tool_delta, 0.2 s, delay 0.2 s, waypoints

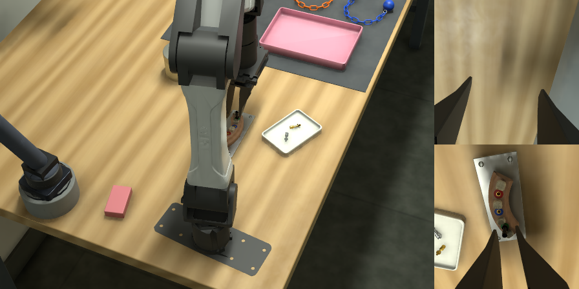R -17 978 950, 0 100 0, -93 0 37, 21. L -409 918 1283, 3 100 1, -86 2 51, 75. Camera 1029, -4 75 66, 100 5 0

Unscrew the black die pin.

R499501503501501595500 L500500500
